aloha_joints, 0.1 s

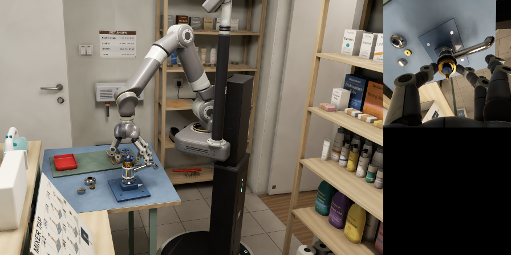R joints -40 18 25 118 -23 54 -144, 265 401 154, -2 -1 -100, -94 -35 2, 38, tips 0 -32 176, 30 95 176, 0 30 178, -30 94 176. Torso joints 773. Base. Camera -563 1661 834, 37 -87 -33, -91 -40 5
[-0.706, 0.310, 0.433, 2.065, -0.408, 0.950, -2.520, 0.25, 0.000, -0.032, 0.176, 0.030, 0.095, 0.176, 0.000, 0.030, 0.178, -0.030, 0.094, 0.176, 0.773, 0.000, 0.000, 0.000]

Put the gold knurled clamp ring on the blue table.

[-0.699, 0.285, 0.439, 2.058, -0.403, 0.984, -2.535, 0.15, 0.000, -0.025, 0.174, 0.030, 0.095, 0.176, 0.000, 0.019, 0.176, -0.030, 0.094, 0.176, 0.773, 0.000, 0.000, 0.000]
